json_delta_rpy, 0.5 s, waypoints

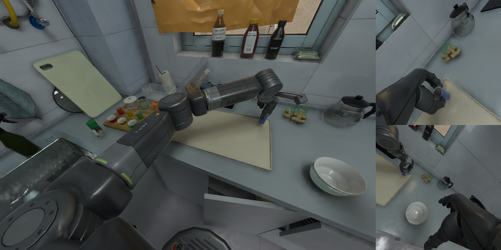R 444 -257 1054, 0 0 -100, 100 0 0, 96, tips 15 -12 123, 21 106 124, 4 106 125, -13 107 122, -28 104 102. L 690 -2 870, 0 0 -100, -97 26 0, 24, tips 15 -28 124, 23 -67 125, 6 -68 125, -10 -40 61, -21 -40 55. Base. Head 32 37. Camera 146 44 1274, 58 42 -70, 52 -85 -8

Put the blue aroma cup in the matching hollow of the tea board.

{"right": {"position": {"x": 0.0, "y": 0.2, "z": 0.0}, "rotation": {"roll": -0.1, "pitch": 0.0, "yaw": 0.0}}, "left": {"position": {"x": -0.7, "y": 1.1, "z": 12.7}, "grip": 0.10, "thumb": {"thumb_x": 0.8, "thumb_y": -9.6, "thumb_z": -2.1}, "index": {"index_x": -0.6, "index_y": 4.5, "index_z": -1.0}, "middle": {"middle_x": -0.6, "middle_y": 4.6, "middle_z": -1.1}, "ring": {"ring_x": -0.9, "ring_y": -1.7, "ring_z": -3.8}, "little": {"little_x": -0.5, "little_y": -1.0, "little_z": -3.2}}, "base": {"forward": 0.1, "left": 0.2, "turn_left": 0.0}}
